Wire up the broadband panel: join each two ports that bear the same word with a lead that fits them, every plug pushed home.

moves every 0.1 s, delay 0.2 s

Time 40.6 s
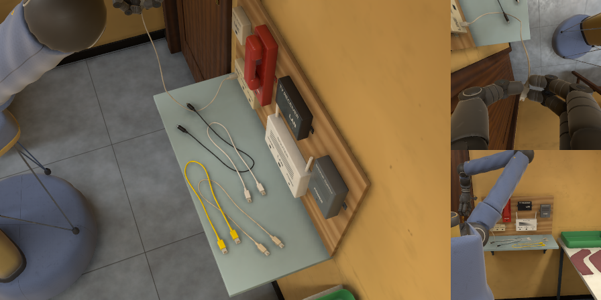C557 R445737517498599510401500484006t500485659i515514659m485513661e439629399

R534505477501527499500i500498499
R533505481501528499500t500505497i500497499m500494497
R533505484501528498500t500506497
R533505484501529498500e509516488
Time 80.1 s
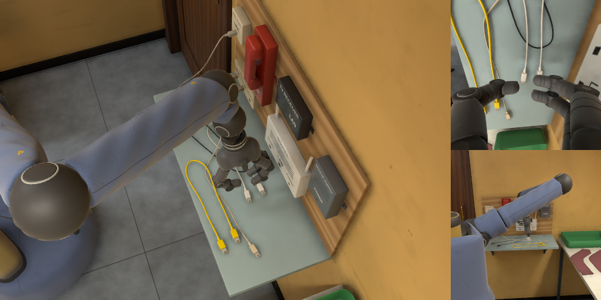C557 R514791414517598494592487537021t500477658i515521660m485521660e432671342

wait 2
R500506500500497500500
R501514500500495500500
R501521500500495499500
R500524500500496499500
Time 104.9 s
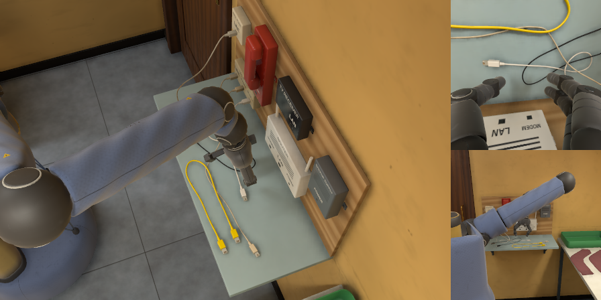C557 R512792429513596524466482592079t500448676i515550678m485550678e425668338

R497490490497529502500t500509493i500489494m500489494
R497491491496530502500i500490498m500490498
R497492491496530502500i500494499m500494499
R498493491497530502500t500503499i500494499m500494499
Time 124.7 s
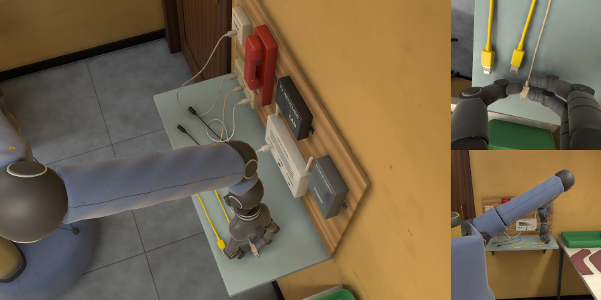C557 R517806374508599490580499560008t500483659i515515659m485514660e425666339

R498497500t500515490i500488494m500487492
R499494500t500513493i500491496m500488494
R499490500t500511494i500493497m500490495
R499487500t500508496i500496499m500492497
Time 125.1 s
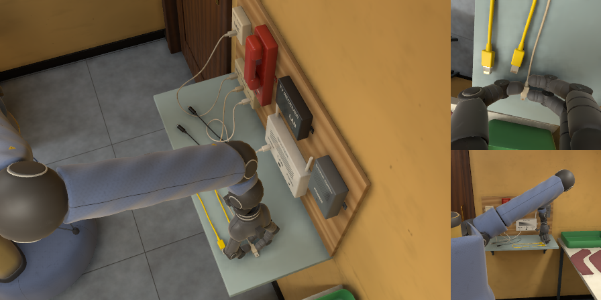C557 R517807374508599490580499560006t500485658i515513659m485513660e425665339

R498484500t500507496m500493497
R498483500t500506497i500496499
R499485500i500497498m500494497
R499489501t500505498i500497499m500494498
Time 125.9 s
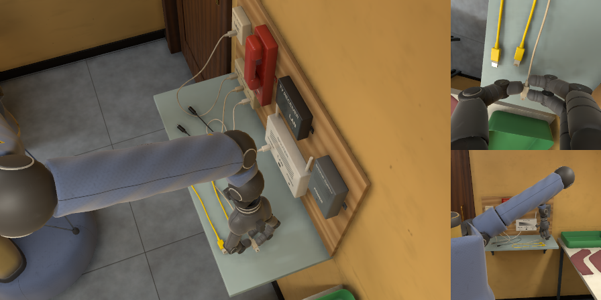C557 R517798375508599490580499560006t500484659i515513660m485513661e422661340

hold
R497494502500499500500
R495483507500496500500m500496498
R492471516499491499500
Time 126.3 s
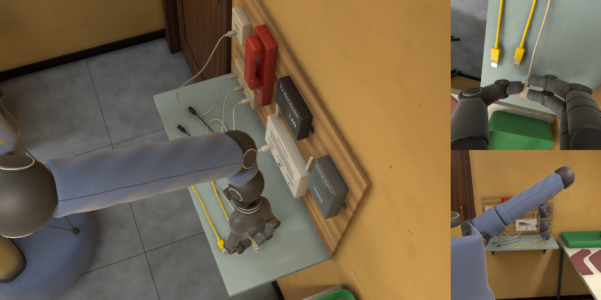C557 R517798375508599490580499560006t500484659i515513660m485513661e422661340

R487462528499486499500
R483460537498482499500
R482462540498479498500
R483466541498478498500m500495498
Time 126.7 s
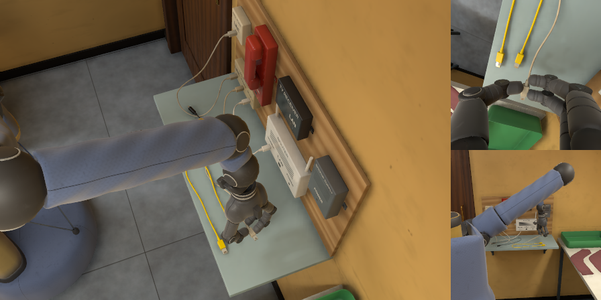C557 R515788381510599490572499569006t500484659i515513660m485513661e418656341

R483468541499477498500
R484471542499476498500t500505497i500497498e492485507
R485474542499476498500e494487507
R486478544499475498500e497491506
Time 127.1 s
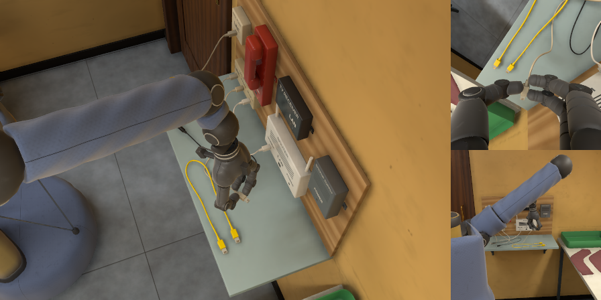C557 R508774398517598491547500588006t500484659i515513660m485513661e413647344

R487481545500475497500e499495504
R489484546500475497500
R491488548501476497500
R494493551501476497500m500494497
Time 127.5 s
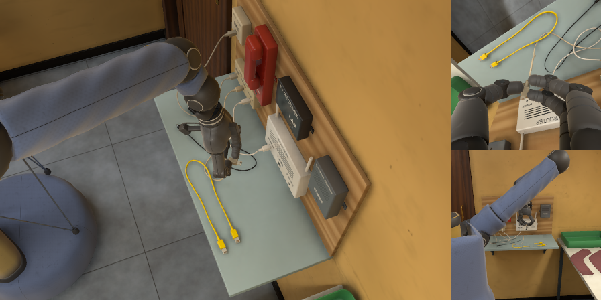C557 R503766414522597495517501598006t500484659i515513660m485513661e410641347

R497497552501477497500
R500501553501477498500
R505505555502478498500e530511515
R509507550502482498500
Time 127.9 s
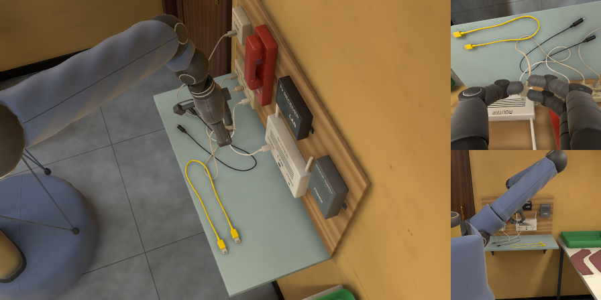C557 R500762435526596504482501598006t500484659i515513660m485513661e415641351

R511506538502487498500
R511504525501491498500
R509502514501495499500
R507500508501497499500t500504498i500498499m500496498
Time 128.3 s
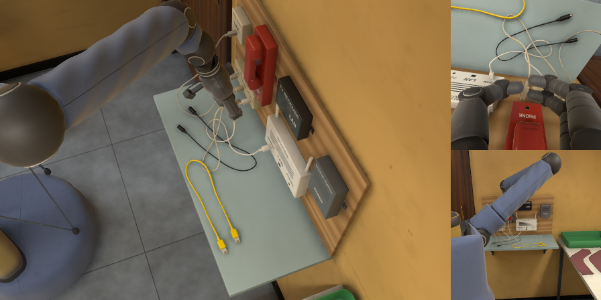C557 R504765458526596513454501589006t500484659i515513660m485513661e427644359

R504499505
R502499502
R501499501501500499500
hold
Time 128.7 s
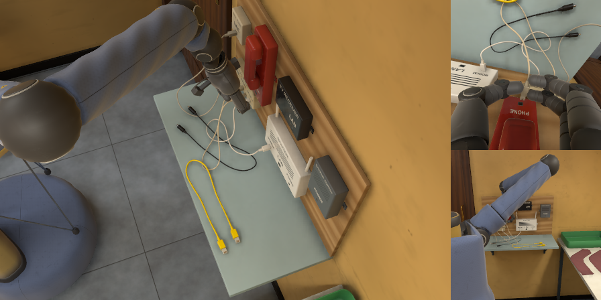C557 R507766463526595515449501586006t500484659i515513660m485513661e431646362

hold
R499498500
hold
hold
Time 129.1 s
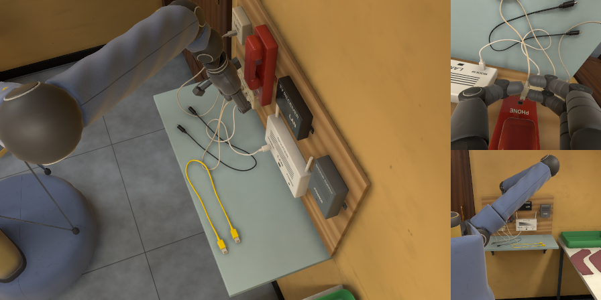C557 R508766463527595516448500586006t500484659i515513660m485513661e431646361

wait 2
R500498500
R502498501500499500500
R506498503
R509498504
R508499503
R506500503
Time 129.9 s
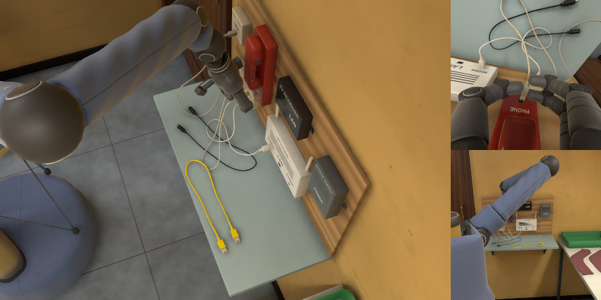C557 R510766464527595516448500585006t500484659i515513660m485513661e432647362

R504500502
R502501502
R501501501
R500501501
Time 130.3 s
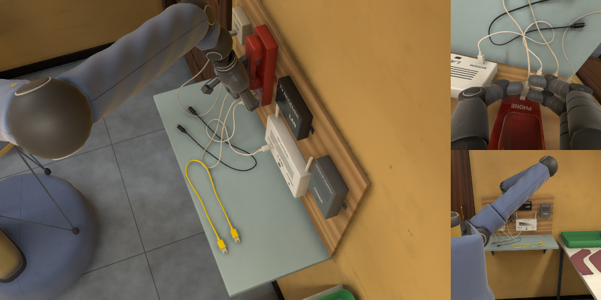C557 R513767465527595516448500585006t500484659i515513660m485513661e435647364

R500501501
R500501501
R501500501
hold
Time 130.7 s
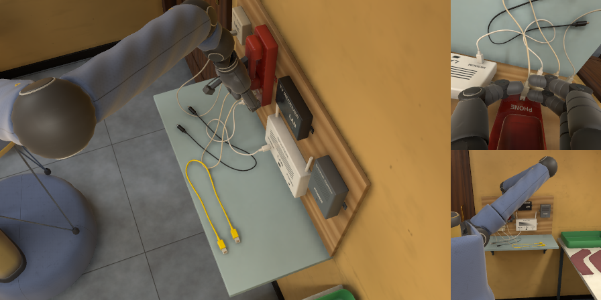C557 R514768466527595516448500585006t500484659i515513660m485513661e436648364

R500498501m500495498
R501498501t500505498i500497499
Rt500505497m500494497
Rt500506497i500496498
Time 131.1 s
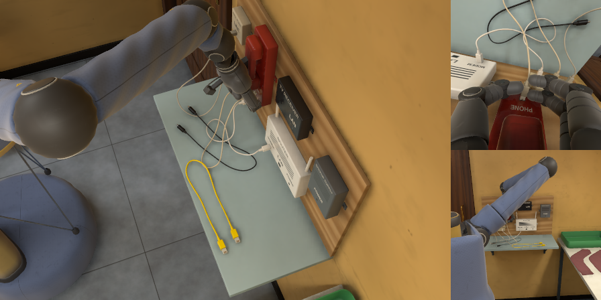C557 R514768466527595516448500585006t500484659i515513660m485513661e436648365

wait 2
R496498499
R493498498
R489498496t500505498i500497499m500495498
R487495495t500504498i500498499
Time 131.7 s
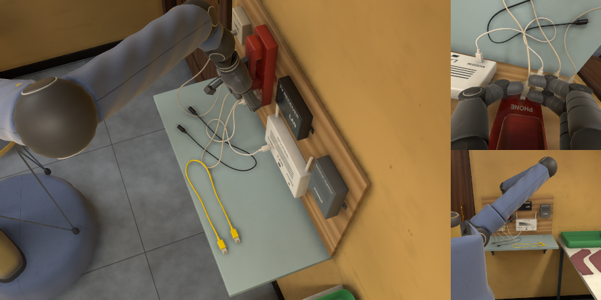C557 R514768466527595516448500585006t500484659i515513660m485513660e436648365

R488494496
R492495498
hold
Rm500496498
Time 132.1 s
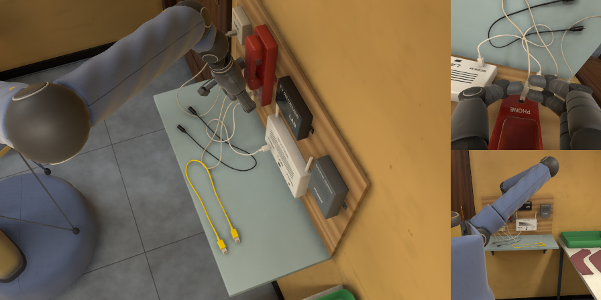C557 R510767464527595516448500585006t500484659i515513660m485513661e433648362

hold
hold
hold
R502497500
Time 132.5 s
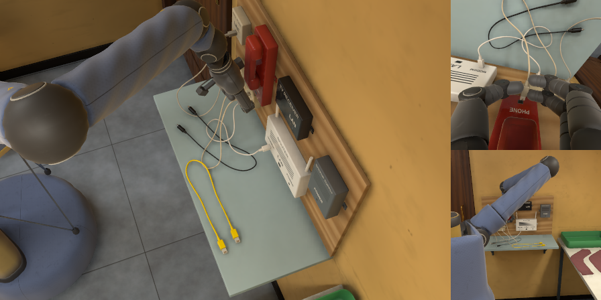C557 R510767464527595516448500585006t500484659i515513660m485513661e433647362

R505497501500500499500
R506498502
R505499502
R504500502
R502501502
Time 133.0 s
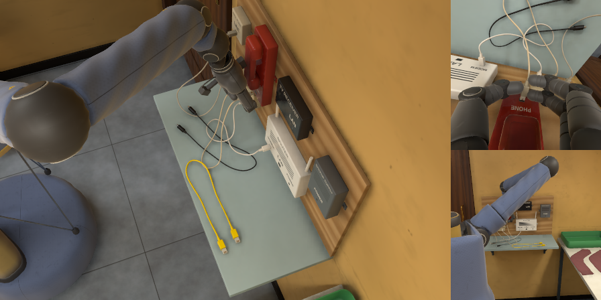C557 R512767464527595516448501585006t500484659i515513660m485513661e434648363

R501501502e504502501
R501501501e503502501
R500501501
R500501501
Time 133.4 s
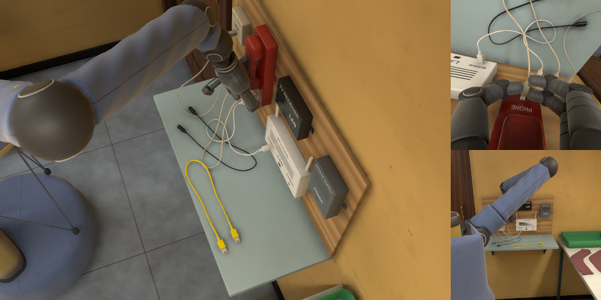C557 R513767465527595516448501585006t500484659i515513660m485513661e435648364

R501500501
R501499501m500495498
R501498501t500505498i500497499m500494498
R501498501t500504498m500495498
